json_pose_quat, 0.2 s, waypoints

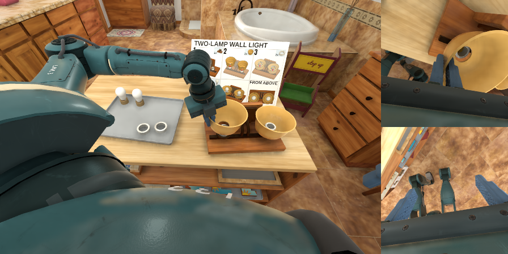R 340 -180 284, 0 0 -100, 0 -100 0, 110. L 412 210 139, 22 -15 -96, 76 -59 26, 7. Base. Head 38 49. Camera 91 48 516, 52 40 -75, 61 -79 0
{"right": {"position": [0.340, -0.180, 0.284], "rotation": [0.000, -1.000, 0.000, 0.000], "gripper": 0.110}, "left": {"position": [0.412, 0.210, 0.139], "rotation": [0.116, 0.890, 0.437, 0.064], "gripper": 0.007}, "base": [0.000, 0.000, 0.000], "head": [0.656, 0.854]}

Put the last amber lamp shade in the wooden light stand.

{"right": {"position": [0.340, -0.180, 0.283]}, "left": {"position": [0.414, 0.209, 0.138], "rotation": [0.118, 0.889, 0.437, 0.065], "gripper": 0.000}}
